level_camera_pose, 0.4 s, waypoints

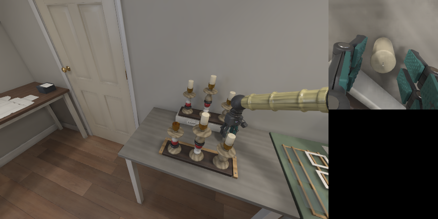R 411 619 614, 0 100 0, -99 0 -17, 55. Base. Camera 696, 0 58 82, 100 0 0
R603655404500600500401500483055 B500500500

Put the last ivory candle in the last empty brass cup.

R603658403500600500401500483055
